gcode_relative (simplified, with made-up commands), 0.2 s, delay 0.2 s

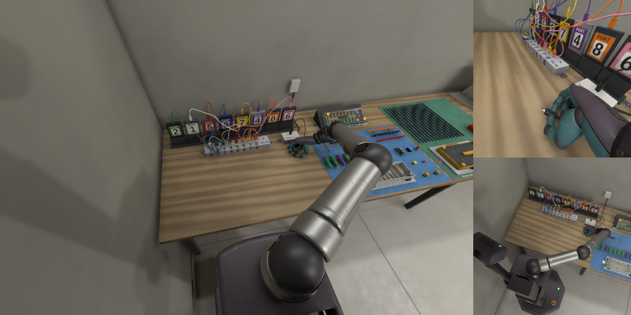R 547 -268 -4, -30 36 -88, 77 64 0, 0, tips 19 35 107, 19 56 107, 7 44 63, -10 41 57, -21 41 52. Base. Camera 16 137 765, 60 -12 -79, -19 -98 0

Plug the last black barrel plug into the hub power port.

G91 G1 X-0.5 Y1.1 Z10.1 A-1.4 B-1.7 C1.0 S0.0
M100 (thumb) -1.1 -7.7 6.1
M100 (index) -1.9 6.7 6.8
M100 (ring) -0.9 1.6 -2.3
